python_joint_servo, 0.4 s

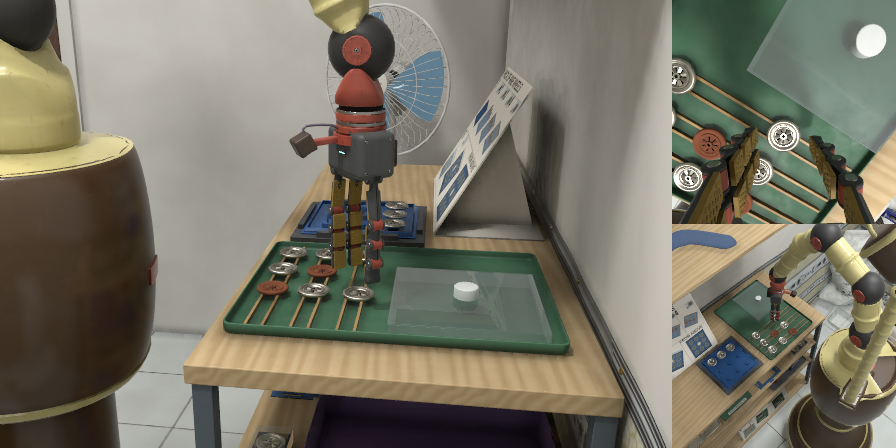R joints 14 13 42 99 0 25 -37, 497 -118 63, 0 0 -100, 38 -92 0, 58. Torso joints 257. Camera 394 -989 388, 8 95 -30, 100 -8 0
arm.servo_j([0.250, 0.234, 0.740, 1.720, 0.005, 0.439, -0.644])
arm.gripper.move(0.058)
torso.move(0.257)

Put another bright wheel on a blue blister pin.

arm.servo_j([0.240, 0.278, 0.755, 1.695, -0.020, 0.413, -0.612])
